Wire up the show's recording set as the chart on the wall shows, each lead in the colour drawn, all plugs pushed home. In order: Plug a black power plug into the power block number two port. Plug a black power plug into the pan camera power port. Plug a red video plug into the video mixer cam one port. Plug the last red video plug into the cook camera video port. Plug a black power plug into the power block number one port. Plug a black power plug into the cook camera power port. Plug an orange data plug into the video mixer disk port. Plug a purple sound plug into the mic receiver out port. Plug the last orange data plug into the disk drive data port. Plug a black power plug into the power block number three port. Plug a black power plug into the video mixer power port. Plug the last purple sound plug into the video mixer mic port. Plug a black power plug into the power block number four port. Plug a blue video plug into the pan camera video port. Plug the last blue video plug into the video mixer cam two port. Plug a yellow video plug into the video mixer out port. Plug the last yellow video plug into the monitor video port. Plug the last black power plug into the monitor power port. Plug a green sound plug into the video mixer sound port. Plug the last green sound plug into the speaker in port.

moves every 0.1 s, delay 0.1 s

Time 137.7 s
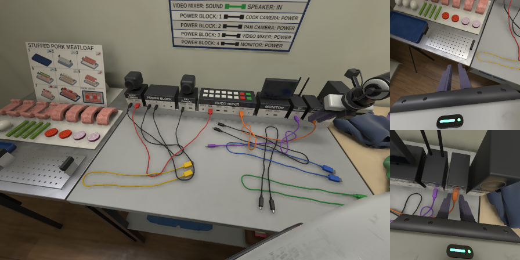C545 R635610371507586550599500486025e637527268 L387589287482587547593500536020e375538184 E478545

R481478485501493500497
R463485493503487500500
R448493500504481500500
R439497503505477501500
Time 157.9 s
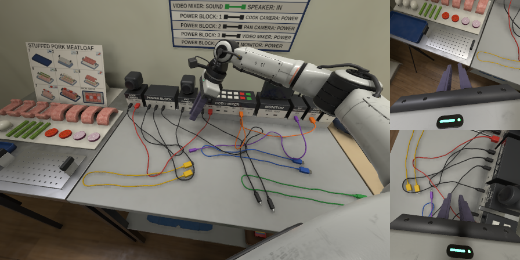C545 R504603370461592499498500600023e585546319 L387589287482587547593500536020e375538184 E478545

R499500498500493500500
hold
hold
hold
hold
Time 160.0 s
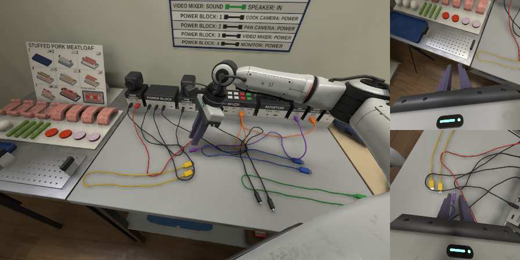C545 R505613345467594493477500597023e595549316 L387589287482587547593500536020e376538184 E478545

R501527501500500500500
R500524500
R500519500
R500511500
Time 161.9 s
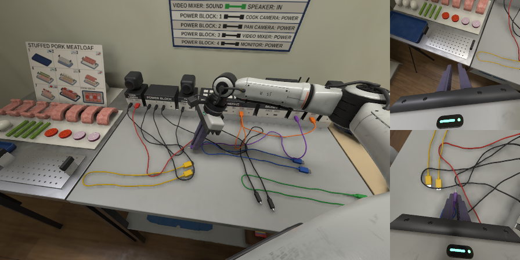C545 R506619345467594493479500598011e596551315 L387588287482587547593500536020e375538184 E478545

R497486508500531501500
R494491509500537501500
R493493510500539502500
R493493510500539502500
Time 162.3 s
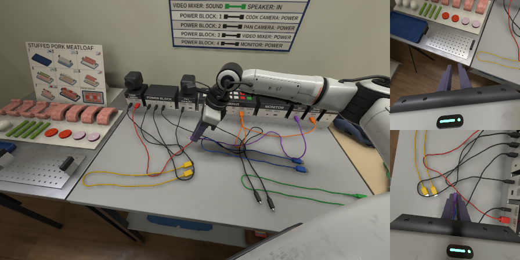C545 R506611348466594508521499598011e598548314 L387588287482587547593500536020e375538184 E478545

R494493509501539501500
R495493509501540501500
R497494509501540501500
R506493511501537501500e485496506
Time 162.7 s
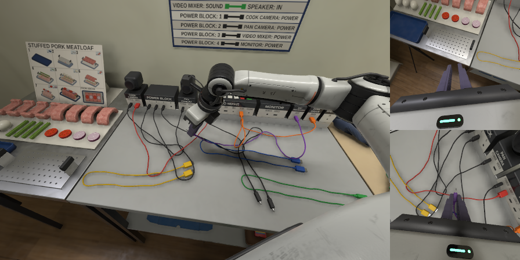C545 R503608353474593527572500569011e594548316 L387588287482587547593500536020e375538184 E478545

R518492514501533501500e493493503
R536492518501527500500
R552494522500522500500
R558495523500519500500
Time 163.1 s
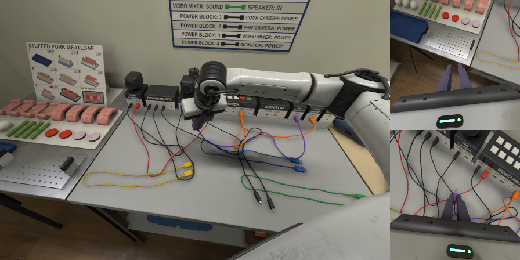C545 R512605359490592538596500526011e592546317 L387589287482587547593500536020e375538184 E478545

R560498523500518499500
R558500524500518499500
R554503523500517500500
R540510522500512500500
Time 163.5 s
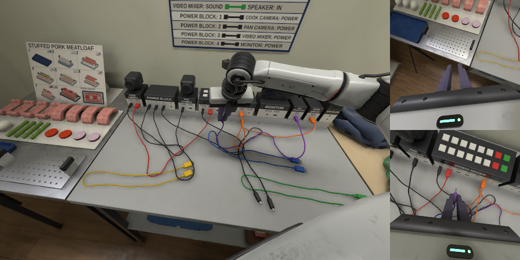C545 R537604369501592539600500498011e605545310 L387589287482587547593500536020e375538184 E478545

R524516520501506499500
R510517516501503499500
R503514511
hold
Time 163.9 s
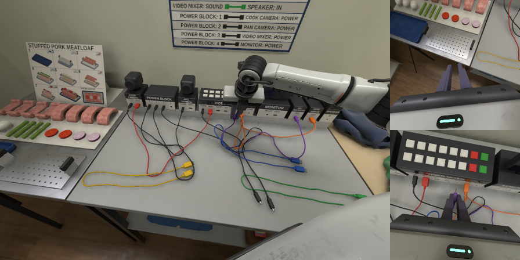C545 R550610377506592539599500486011e608547308 L387589287482587547593500536020e375538184 E478545

R500502501
R500500500
hold
hold
R501502506e498496502
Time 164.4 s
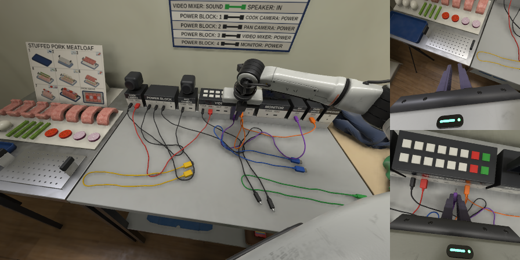C545 R550612378506592539599500486011e607548309 L387589287482587547593500536020e375538184 E478545

R502503511e496497503
R502502511499499501500
R501501509
R501500508500500500500
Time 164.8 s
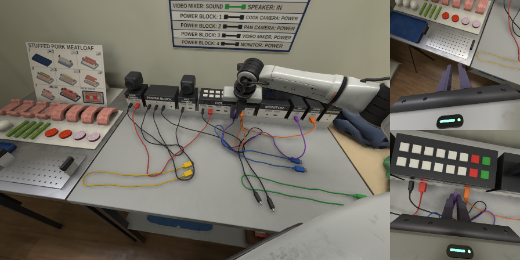C545 R551613382505592538599500486011e606547309 L387589287482587547593500536020e375538184 E478545

R501499509
R501500511
R501500511
R501500509
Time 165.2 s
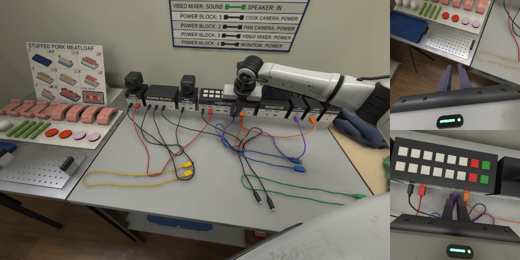C545 R551613384506593537599500486011e605547311 L387589287482587547593500536020e375538184 E478545

hold
hold
hold
R501500510
R501500513
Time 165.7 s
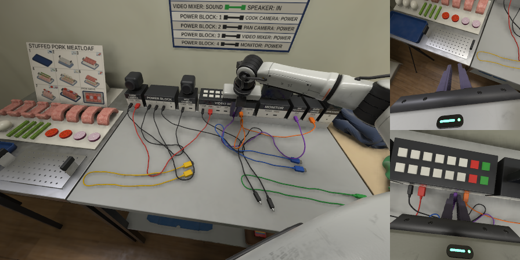C545 R551613385506593537599500486011e604547311 L387589287482586547593500536020e375538185 E478545

R501499511
R501499509
R500499504
R500499500
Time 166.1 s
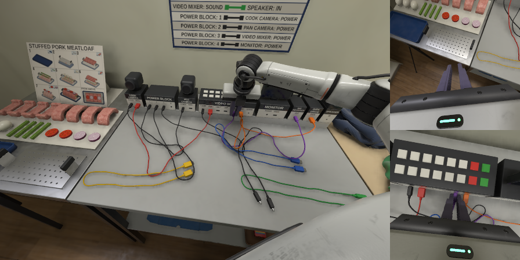C545 R551613386506593536599499486011e603547312 L387589287482586547593500536020e375538185 E478545

R500499499
hold
hold
R499499499500500500510
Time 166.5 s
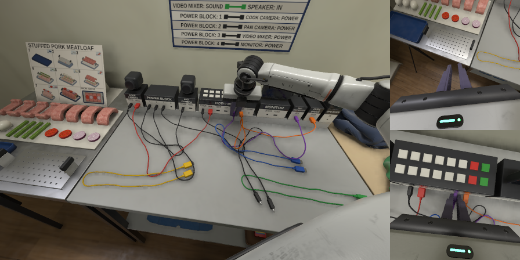C545 R551613385505592538599500486011e605547310 L387589287482587547593500536020e375538184 E478545

R500499499500500500509
hold
hold
hold
hold
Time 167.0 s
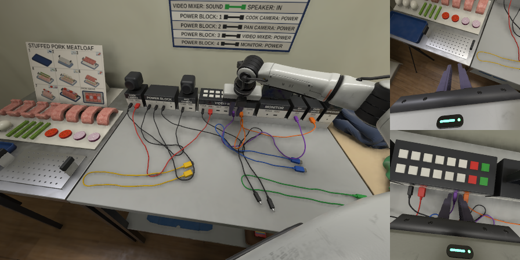C545 R551612385505592538599500486020e605547311 L387589287482587547593500536020e375538184 E478545

R499497498
R499492494
R499485489
R499479483501498500500
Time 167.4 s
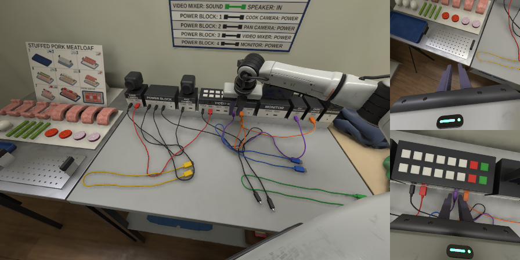C545 R551611384505592538599500486020e605546310 L387589287482587547593500536020e375538184 E478545

R499479479501492500500
R501486478501482500500
R503494478501473500500
R506500478502467500500
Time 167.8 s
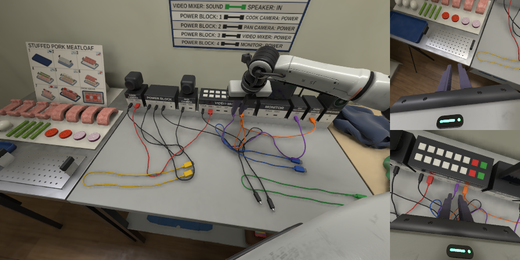C545 R551602374498591541600500505020e612544305 L387589287482587547593500536020e375538184 E478545

R506503478502464501500
R505503476502463502500
R505502476502463502500
R506502475502463502500
